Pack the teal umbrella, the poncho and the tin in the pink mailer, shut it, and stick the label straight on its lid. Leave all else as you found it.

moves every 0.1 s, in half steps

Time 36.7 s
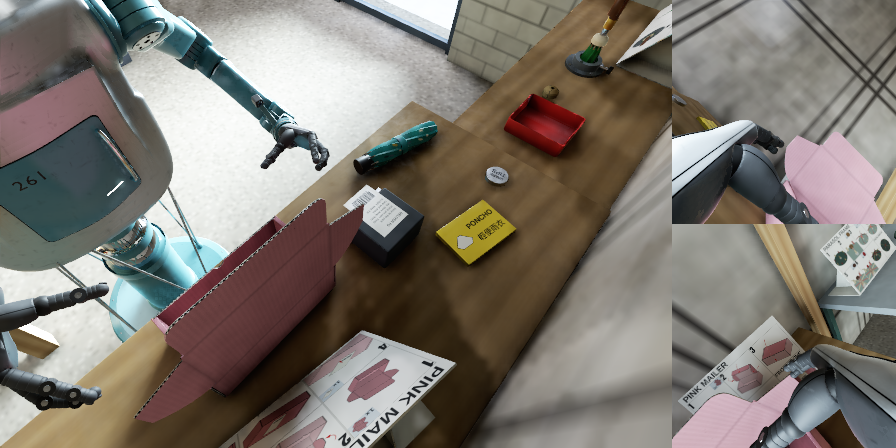C558 R431610279592536514498542409096t515488623i521606624m504606625e347628258 L477650381480486403405526516096t515512623i521394624m504394625e409638466

hold
E491491
E471469
E450447
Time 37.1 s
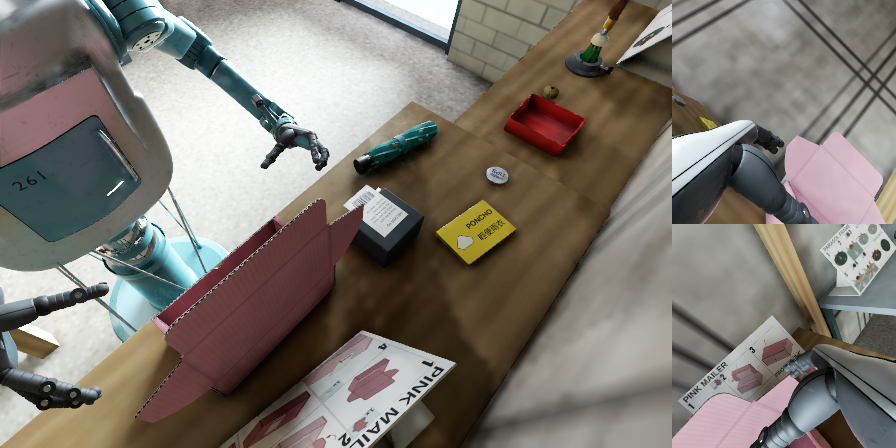C558 R431610279592536514498542409096t515488623i521606624m504606625e347628258 L477650381480486403405526516096t515512623i521394624m504394625e409638466

E443439
E456453
hold
hold
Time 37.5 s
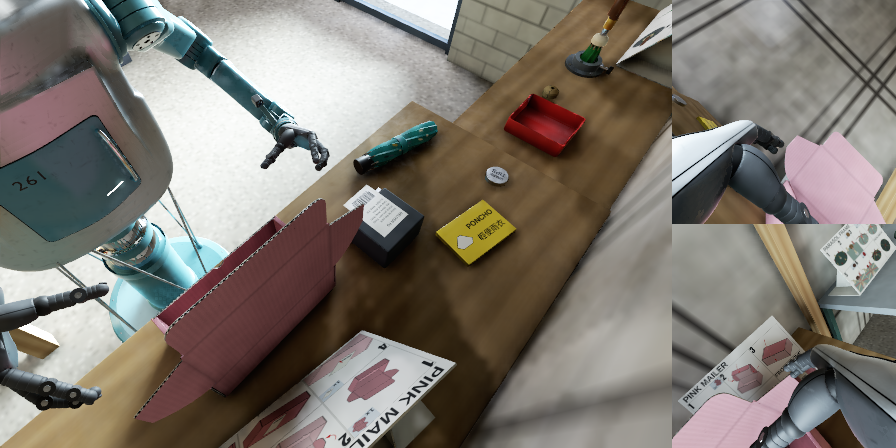C558 R431610279592536514498542409096t515488623i521606624m504606625e347628258 L477650381480486403405526516096t515512623i521394624m504394625e409638466

hold
hold
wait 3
L504500502501498499500
L518500508504492499500
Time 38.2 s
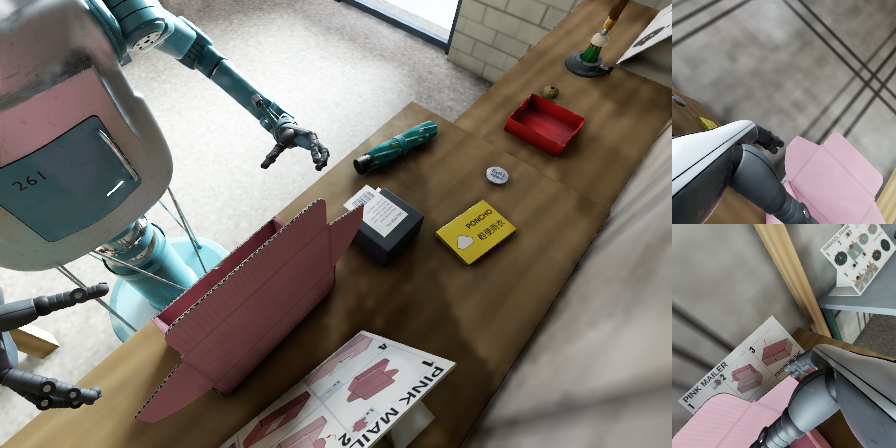C558 R431610279592536514498542409096t515488623i521606624m504606625e347628258 L478650382480486403405526516096t515512623i521394624m504394625e409638466

L541500519510482499500e507492507
L566500532517472498500e509486513
L585500544524464497500e512482516
L599500559531456499500e510478518
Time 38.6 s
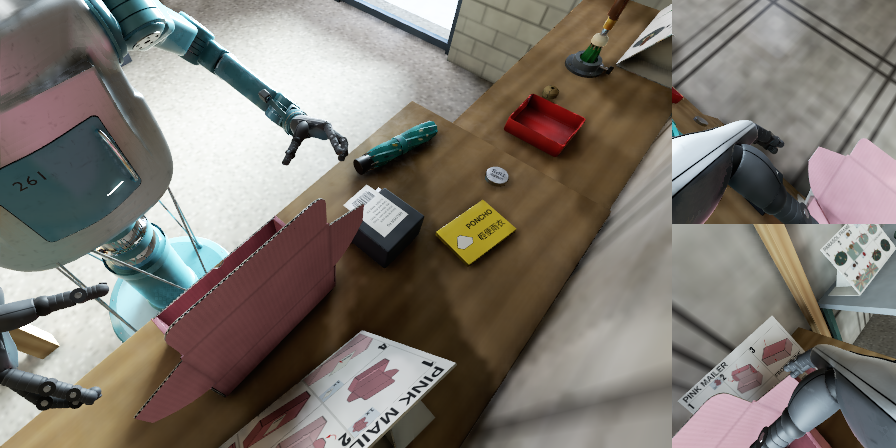C558 R431610278592536514498542409096t515488623i521606624m504606625e347628258 L491651388498498400404526501096t515512623i521394624m504394625e411635468

L606498574537452502500e514474519
L608498585541452504500e516472521
L604496592545452508500e517472519
L595496595546454513500e519472518
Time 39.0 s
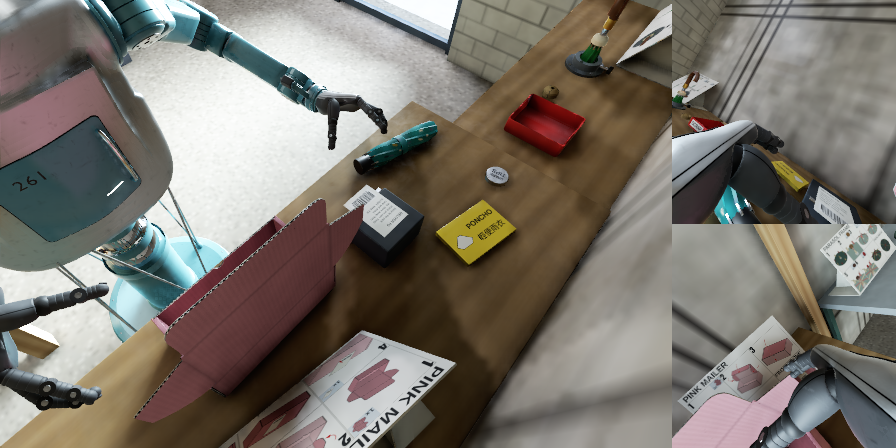C558 R431610278592536514498542409096t515488623i521606624m504606625e347628258 L515651405530526408407527477096t515512623i521394624m504394625e415629473

L578494594549460518500e519468518
L559494587547470522500e520468517
L540492577544476525500e520470514
L523494562541484528500e521474511
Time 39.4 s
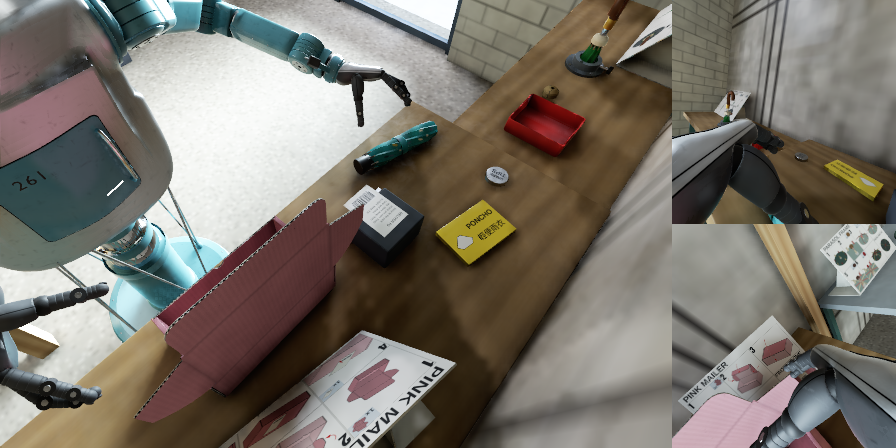C558 R431610279592536514498542409096t515488623i521606624m504606625e347628258 L528651424542559431410523464096t515512623i521394624m504394625e420622477

L509492549537492529500e519476510
L498490537531498526500e519478507
L490490525526502523500e514480506
L488492516520502520500e512484505
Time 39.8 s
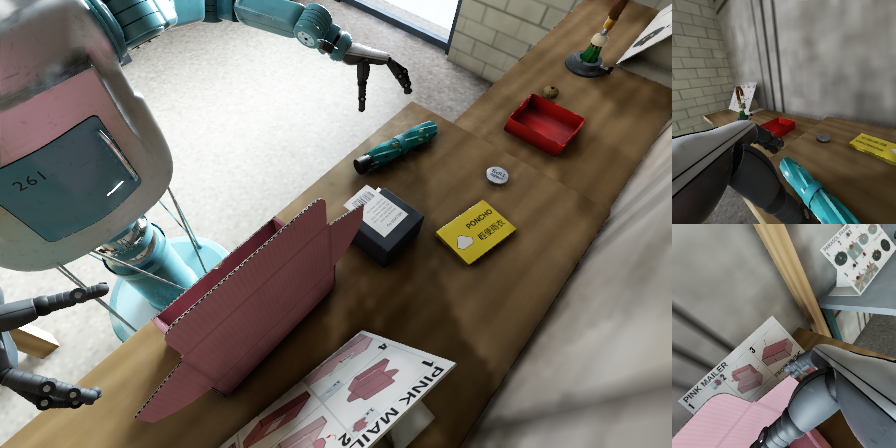C558 R431610279592536514498542409096t515488623i521606624m504606625e347628258 L528650433531580448407514466096t515512623i521394624m504394625e423617478

L490494509513504515500e513488502
L494496505508502509500
hold
L499500501501500501500
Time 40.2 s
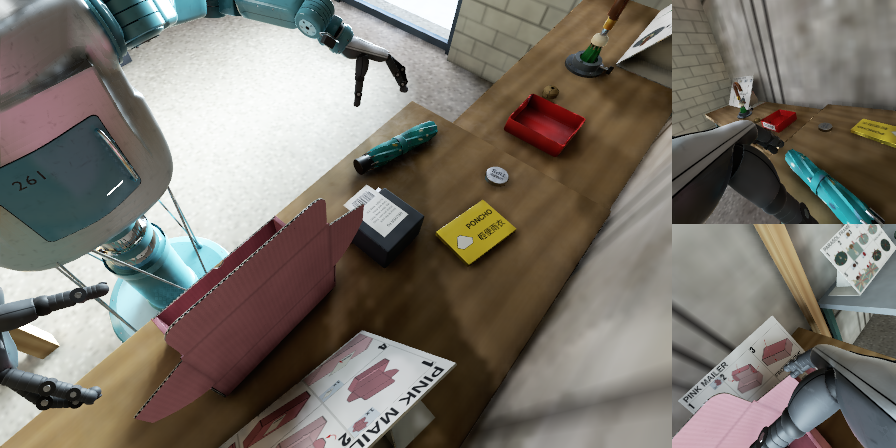C558 R431610279592536514498542409096t515488623i521606624m504606625e347628258 L526650434524585454406510469096t515512623i521394624m504394625e425615479

hold
hold
B499502498
B495508492
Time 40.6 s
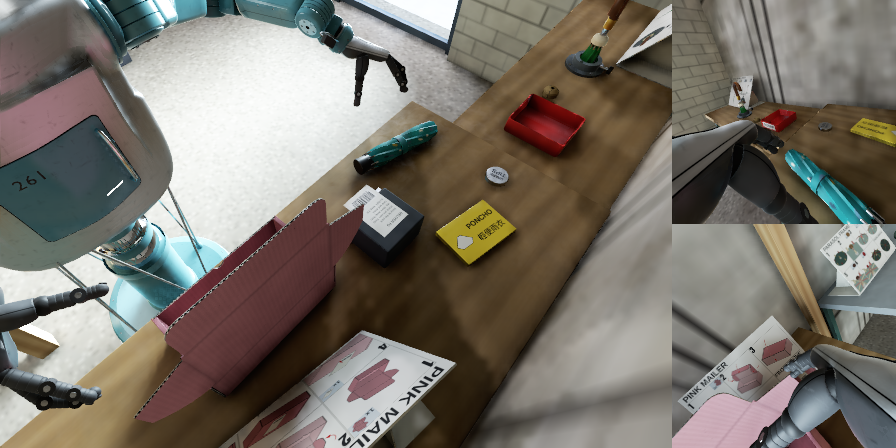C558 R431610278592536514497542409096t515488623i521606624m504606625e347628259 L526650434524585454405509469096t515512623i521394624m504394625e425615479

B490517482
B485527472
B481536463
B477544456
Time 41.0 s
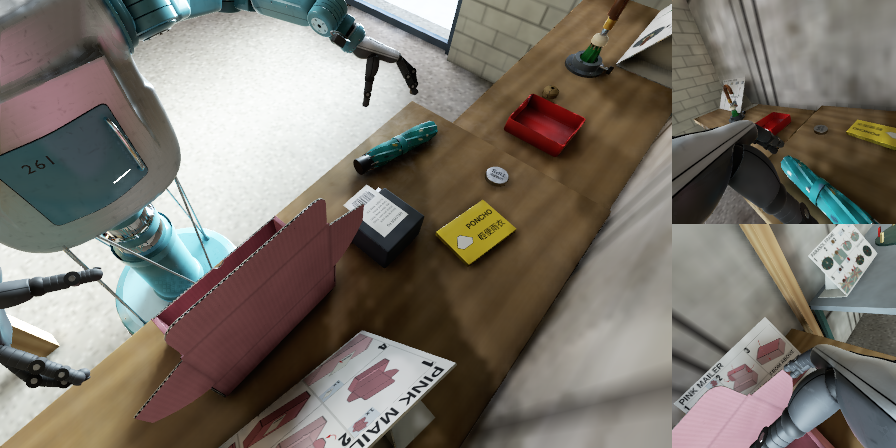C558 R426610285593536507490542410096t515488623i521606624m504606625e340628272 L533650433520585452403510476096t515512623i521394624m504394625e436615485

B474550450
B471554445
B470557442
B470559441
